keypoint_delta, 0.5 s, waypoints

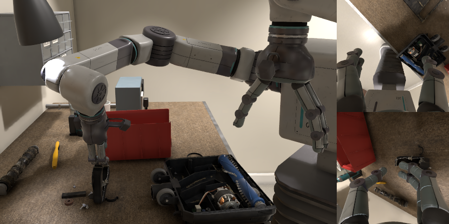R -170 361 769, 0 86 52, 0 52 -86, 24, tips 0 -21 145, 12 21 146, -12 19 146. L 189 204 526, 0 100 0, -74 0 68, 126, tips 0 75 145, 12 -74 147, -12 -74 147. Camera 486, 0 31 95, 100 0 0

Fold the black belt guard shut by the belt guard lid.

R498546518501506492501498502t500503501i500496501m500498501 L499501499
